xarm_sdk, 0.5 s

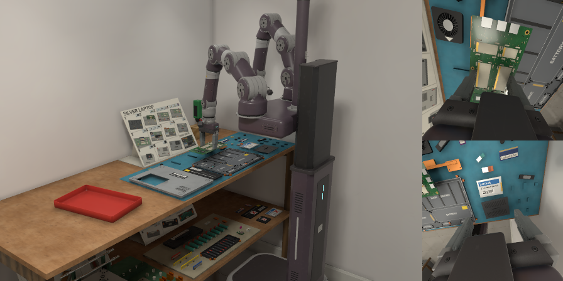R 314 -270 198, 0 0 -100, 0 -100 0, 94. L 420 20 74, 1 1 -100, -100 1 -1, 69. Base. Camera -928 1764 785, 58 -76 -30, -80 -61 0
right.set_servo_cartesian([313.8, -269.5, 198.0, -179.9, 0.2, 0.0])
right.set_gripper_position(850)
left.set_servo_cartesian([420.4, 19.8, 73.9, -179.6, 0.4, -90.5])
left.set_gripper_position(624)
base.move(0.0, 0.0, 0.0)

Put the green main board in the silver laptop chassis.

right.set_servo_cartesian([314.0, -269.6, 197.9, -180.0, 0.1, 0.0])
left.set_servo_cartesian([356.2, -44.6, 53.2, -179.7, -0.3, -90.5])
left.set_gripper_position(536)
base.move(0.0, 0.2, 0.0)
